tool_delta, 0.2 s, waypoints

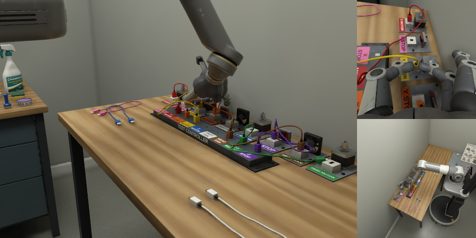R 76 331 1195, -20 65 73, 92 -14 37, 8, tips 0 -17 159, 30 96 176, 0 14 162, -30 96 176. Base. Camera 378, 0 31 95, 100 1 0

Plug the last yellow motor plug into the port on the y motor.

R500499492501501500512t500495499i500531480m500507498r500522487 B500500501
